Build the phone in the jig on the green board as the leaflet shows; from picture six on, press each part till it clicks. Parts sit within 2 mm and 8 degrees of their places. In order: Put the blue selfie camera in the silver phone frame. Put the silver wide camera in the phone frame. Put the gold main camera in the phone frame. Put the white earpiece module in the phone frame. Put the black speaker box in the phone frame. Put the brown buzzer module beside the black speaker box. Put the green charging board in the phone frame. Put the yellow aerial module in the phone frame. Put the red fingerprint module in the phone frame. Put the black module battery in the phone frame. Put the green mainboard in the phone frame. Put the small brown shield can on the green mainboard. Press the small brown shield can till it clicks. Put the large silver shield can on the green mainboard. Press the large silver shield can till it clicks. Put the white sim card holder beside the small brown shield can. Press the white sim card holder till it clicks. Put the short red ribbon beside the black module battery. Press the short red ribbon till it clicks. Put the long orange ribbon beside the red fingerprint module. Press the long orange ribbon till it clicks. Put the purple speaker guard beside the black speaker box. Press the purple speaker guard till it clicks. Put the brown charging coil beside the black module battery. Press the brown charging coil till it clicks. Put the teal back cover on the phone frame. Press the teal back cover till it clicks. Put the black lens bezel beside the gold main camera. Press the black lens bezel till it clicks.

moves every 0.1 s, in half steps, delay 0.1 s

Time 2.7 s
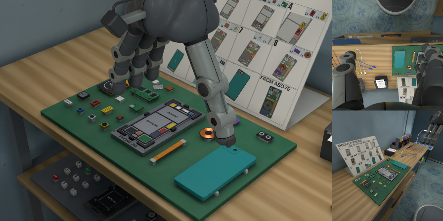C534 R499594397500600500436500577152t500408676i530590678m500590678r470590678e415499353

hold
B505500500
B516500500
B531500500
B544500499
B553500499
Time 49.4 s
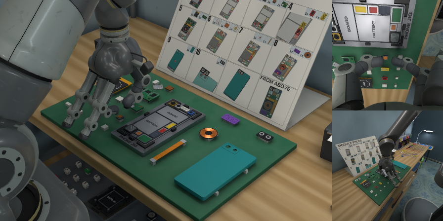C534 R469661494500600500428500431015t500479658i530621660m500518660r470622659e487526421

R496510510i500505496r500502498
Ri500503497m500501500
R500500500i500501499
hold
R500502500
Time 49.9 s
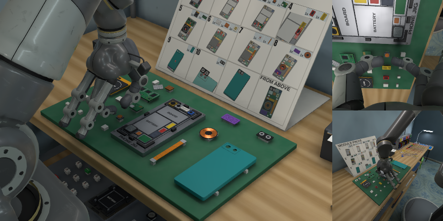C534 R468663496500600500428500431014t500480657i530625657m500518660r470625657e487528425

R500510500500498500500
R500518500500496500500
R500520500
R500516500
R500512498
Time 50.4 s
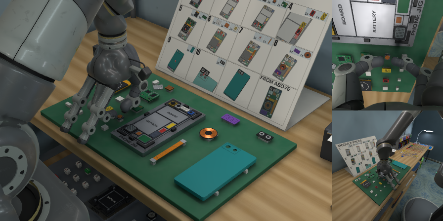C534 R468667496500600500429500429015t500480657i530625657m500518660r470625657e487530426

hold
R500502500
hold
Rt500505501m500495500
hold
Rm500495500
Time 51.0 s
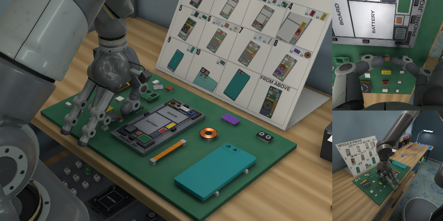C534 R468668496500600500429500429010t500482658i530625657m500516660r470625657e488531427

Rt500504500m500495500
Rt500500499m500499499
Ri500498502m500498498r500497503
Ri500497503r500496504
Rr500495504
Rr500498501
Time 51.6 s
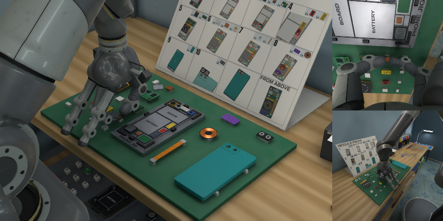C534 R468668496500600500429500429007t500483658i530623658m500513660r470623659e488531427

hold
Ri500499501m500499500r500498501
R500494500
R500484500
R508474490
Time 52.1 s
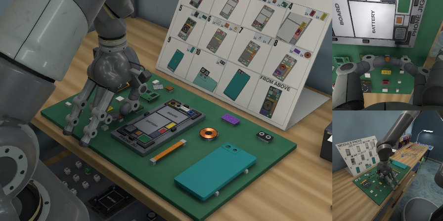C534 R468667496500600500429500429007t500483658i530621660m500513660r470619661e488530427

R520470472
R529476454
R537486441
R539496441500502500500
R533504450
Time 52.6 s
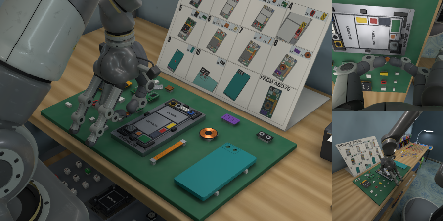C534 R474661487500600500429501429007t500483658i530621660m500513660r470618662e488524417

R523510464
R514516480498500500500
R506514492
hold
hold
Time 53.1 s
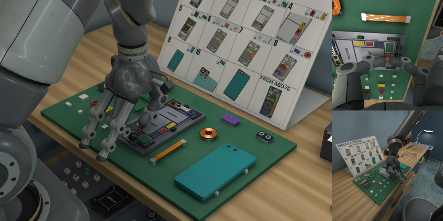C534 R480664479500600500429500430007t500483658i530621660m500513660r470618662e490522412

hold
R500502500
R500504500
R500504500
R500504500
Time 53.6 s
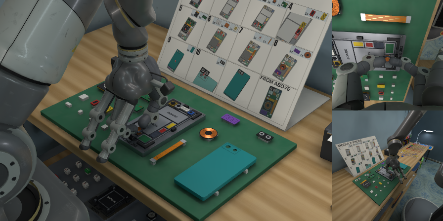C534 R480665479500600500429500430007t500483658i530621660m500513660r470618662e490523413

R500506500m500498499
R500506500
hold
hold
Rm500499500
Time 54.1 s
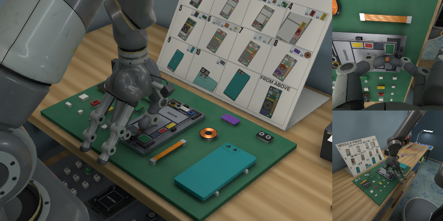C534 R480666479500600500429500430007t500483658i530621660m500513660r470618662e490523413

hold
Rt500499500m500501500
Rt500497500m500502500
Rm500503500
Rt500499500m500502500
